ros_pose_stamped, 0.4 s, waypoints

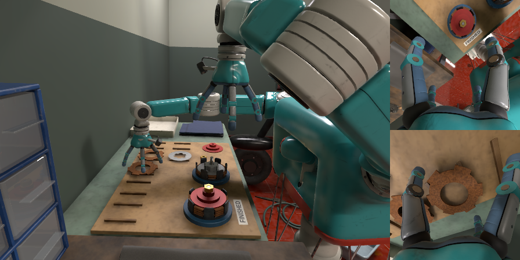R 634 -222 809, 1 0 -100, 97 24 0, 126, tips 0 -73 123, 96 0 109, 0 73 123, -96 0 109. L 353 103 1092, 0 0 -100, 0 -100 0, 126, tips 0 73 123, 73 0 123, 0 -73 123, -73 0 123. Base. Camera 430 621 1223, -1 -95 -31, -100 0 2
right_pose: {position: {x: 0.6344, y: -0.2224, z: 0.8090}, orientation: {x: 0.617, y: 0.787, z: 0.000, w: 0.004}}
right_gripper: {position: 0.1261}
right_thumb: {thumb_x: 0.0000, thumb_y: -0.0728, thumb_z: 0.1233}
right_index: {index_x: 0.0957, index_y: 0.0000, index_z: 0.1088}
right_middle: {middle_x: 0.0000, middle_y: 0.0725, middle_z: 0.1233}
right_ring: {ring_x: -0.0956, ring_y: 0.0000, ring_z: 0.1088}
left_pose: {position: {x: 0.3525, y: 0.1031, z: 1.0918}, orientation: {x: 1.000, y: 0.000, z: -0.001, w: 0.000}}
left_gripper: {position: 0.1261}
left_thumb: {thumb_x: 0.0000, thumb_y: 0.0727, thumb_z: 0.1231}
left_index: {index_x: 0.0728, index_y: 0.0000, index_z: 0.1231}
left_middle: {middle_x: 0.0000, middle_y: -0.0728, middle_z: 0.1231}
left_ring: {ring_x: -0.0728, ring_y: 0.0000, ring_z: 0.1231}
base: {forward: 0.0000, left: 0.0000, turn_left: 0.000}

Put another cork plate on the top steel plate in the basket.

right_pose: {position: {x: 0.6359, y: -0.2254, z: 0.7862}, orientation: {x: 0.622, y: 0.783, z: -0.003, w: -0.001}}
right_thumb: {thumb_x: 0.0000, thumb_y: -0.0720, thumb_z: 0.1234}
right_index: {index_x: 0.0954, index_y: 0.0000, index_z: 0.1094}
right_middle: {middle_x: 0.0000, middle_y: 0.0722, middle_z: 0.1234}
right_ring: {ring_x: -0.0957, ring_y: 0.0000, ring_z: 0.1085}
